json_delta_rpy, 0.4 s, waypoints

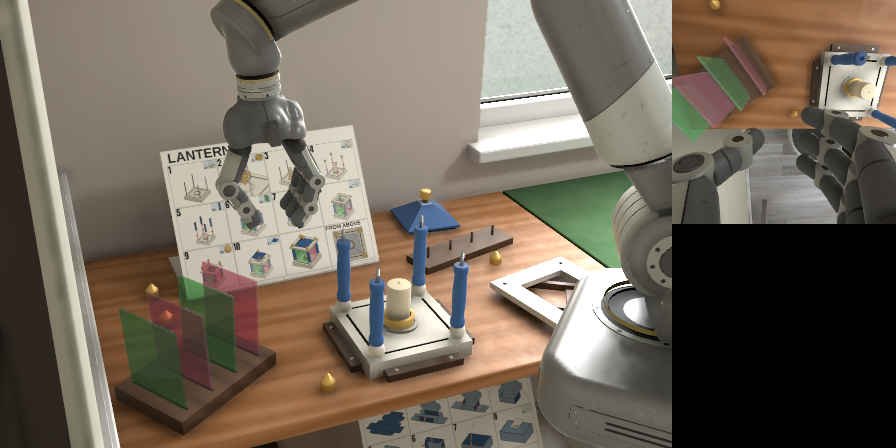R 595 8 292, -5 -5 -100, -69 -72 7, 37, tips 0 -34 176, 30 27 178, 0 27 178, -30 26 178. Base. Camera 22 922 793, 41 -80 -44, -89 -45 -1

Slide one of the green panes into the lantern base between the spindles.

{"arm": {"position": {"x": 33.6, "y": 17.2, "z": -16.0}, "rotation": {"roll": 0.0, "pitch": -0.3, "yaw": 11.9}, "grip": 0.21, "thumb": {"thumb_x": 0.0, "thumb_y": 2.1, "thumb_z": 0.2}, "index": {"index_x": 0.0, "index_y": -0.6, "index_z": -0.4}, "middle": {"middle_x": 0.0, "middle_y": 0.2, "middle_z": 0.1}, "ring": {"ring_x": 0.0, "ring_y": 0.1, "ring_z": 0.1}}, "base": {"forward": 0.4, "left": 0.0, "turn_left": 0.0}}
